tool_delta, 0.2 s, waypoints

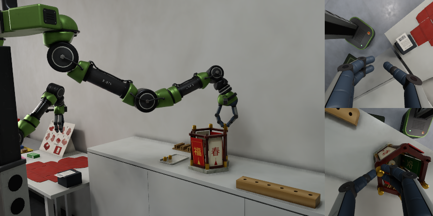R 284 281 1404, -9 100 2, -97 -10 24, 8, tips 0 -13 145, 12 13 147, -12 12 146. L -603 349 1738, -2 100 -9, -6 9 99, 19, tips 0 19 145, 12 -18 147, -12 -18 146. Base. Camera 509, 0 14 99, 100 3 0

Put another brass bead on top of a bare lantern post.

R500499510500500500492t500511495i500489496m500491497 L500500500500500500501t500500500i500500499m500500500 B500500500
